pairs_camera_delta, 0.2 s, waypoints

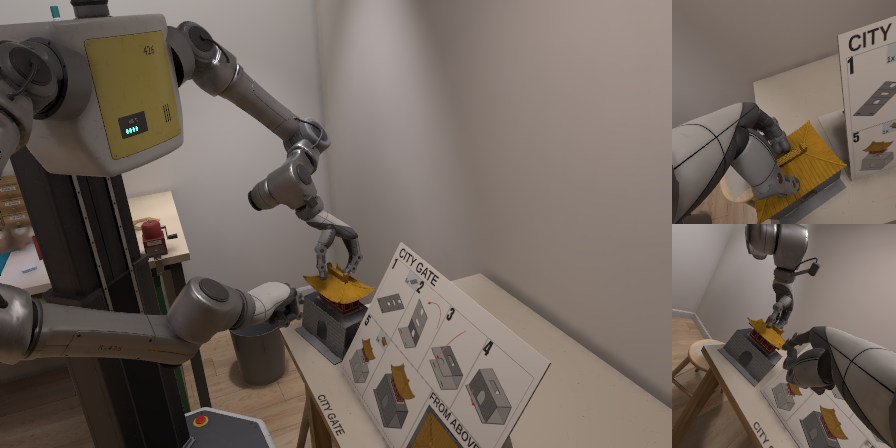R -94 195 966, 29 71 64, 54 -67 50, 0, tips 27 85 102, 31 118 132, 5 43 70, -11 40 63. L 8 110 1159, 1 100 4, -88 3 -47, 37, tips 12 -13 134, 23 -64 128, 8 -68 129, -10 -83 130. Base. Camera 722, -7 -92 -40

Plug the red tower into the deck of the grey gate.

R: position x=+1 y=+0 z=+0 thumb thumb_x=+0 thumb_y=+0 thumb_z=-1 index index_x=+0 index_y=+0 index_z=+0 middle middle_x=+0 middle_y=-1 middle_z=+0 ring ring_x=+0 ring_y=+0 ring_z=+0 | L: position x=+0 y=+1 z=+1 rotation rx=-0.1 ry=+0.2 rz=-0.3 grip=+15 thumb thumb_x=-1 thumb_y=+4 thumb_z=+0 index index_x=+2 index_y=-13 index_z=+3 middle middle_x=+3 middle_y=-10 middle_z=+1 ring ring_x=-1 ring_y=-17 ring_z=+1 | base forward=+0 left=+0 turn_left=+0.0
